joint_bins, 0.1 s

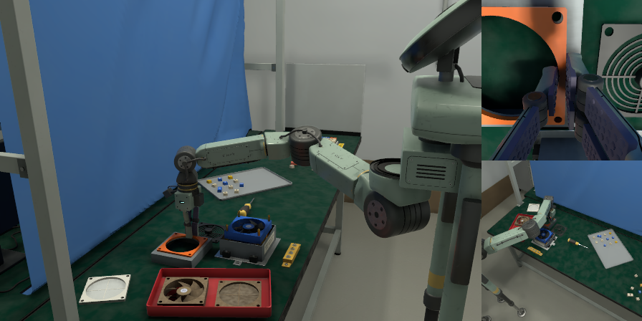R joints 48 102 -103 71 -74 81 22, 835 -149 50, 0 0 -100, -2 -100 0, 7. Torso joints 606. Base. Camera 240 1002 712, 32 -89 -31, -94 -34 -2

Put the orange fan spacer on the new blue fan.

129 130 129 128 129 130 128 10 128 128 128 128
